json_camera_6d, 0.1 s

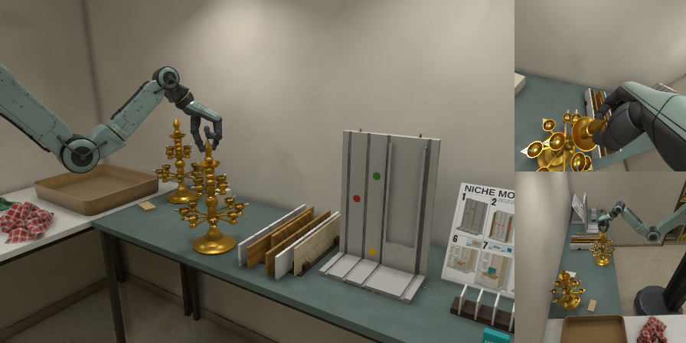R -167 -86 1382, 3 96 29, 94 -12 31, 11, tips 14 35 149, 27 76 151, 8 54 84, -13 50 74. Base. Camera 1484, -3 -96 -29
{"arm": {"position": [-0.167, -0.086, 1.382], "rotation": [-0.332, -0.265, 0.905, 0.943, -0.121, 0.311], "gripper": 0.011, "thumb": [0.014, 0.035, 0.149], "index": [0.027, 0.076, 0.151], "middle": [0.008, 0.054, 0.084], "ring": [-0.013, 0.050, 0.074]}, "base": [0.000, 0.000, 0.000]}

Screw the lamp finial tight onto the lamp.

{"arm": {"position": [-0.168, -0.086, 1.382], "rotation": [-0.332, -0.264, 0.906, 0.943, -0.120, 0.311], "gripper": 0.000, "thumb": [0.026, 0.052, 0.143], "index": [0.023, 0.061, 0.146], "middle": [0.008, 0.054, 0.085], "ring": [-0.013, 0.050, 0.073]}, "base": [0.000, 0.000, 0.000]}
